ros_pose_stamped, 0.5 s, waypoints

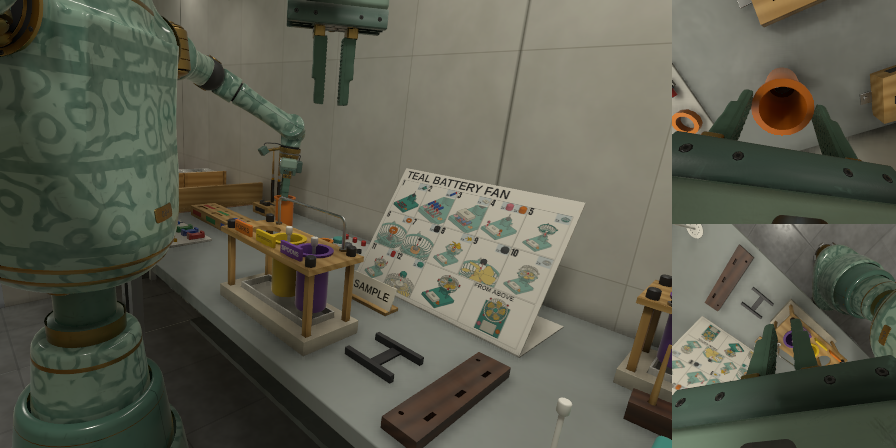R 421 -140 412, 0 0 -100, -98 -17 0, 18. L 243 659 119, -9 -2 -100, -21 98 0, 69. Base. Camera 451 -659 395, -2 96 -26, 100 5 7
right_pose: {position: {x: 0.4207, y: -0.1397, z: 0.4119}, orientation: {x: 0.766, y: -0.643, z: 0.001, w: 0.002}}
right_gripper: {position: 0.0177}
left_pose: {position: {x: 0.2425, y: 0.6586, z: 0.1191}, orientation: {x: 0.104, y: -0.994, z: 0.003, w: 0.045}}
left_gripper: {position: 0.0689}
base: {forward: 0.0000, left: 0.0000, turn_left: 0.000}

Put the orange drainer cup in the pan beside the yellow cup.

right_pose: {position: {x: 0.4425, y: -0.1516, z: 0.4092}, orientation: {x: 0.716, y: -0.697, z: -0.007, w: -0.037}}
right_gripper: {position: 0.0277}
left_pose: {position: {x: 0.2430, y: 0.6535, z: 0.1770}, orientation: {x: 0.099, y: -0.994, z: 0.002, w: 0.045}}
left_gripper: {position: 0.0629}
